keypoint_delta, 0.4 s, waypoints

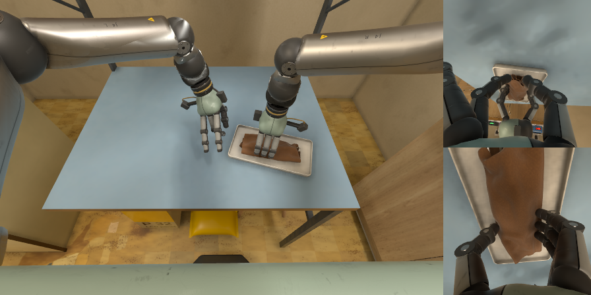R 150 548 398, -1 100 -3, -29 -3 -96, 63, tips 0 -41 145, 23 39 147, 0 39 147, -23 39 147. L 6 506 430, 38 91 -17, 28 6 96, 19, tips 0 19 145, 23 -103 129, 0 -17 147, -23 -102 129. Base. Camera 575, 0 82 57, 100 0 0

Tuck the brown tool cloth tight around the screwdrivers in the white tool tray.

R501499501500500503498499495t500497500i500503500m500503500r500503500 L500500500t500500500i500500501m500500500r500500500 B500500500
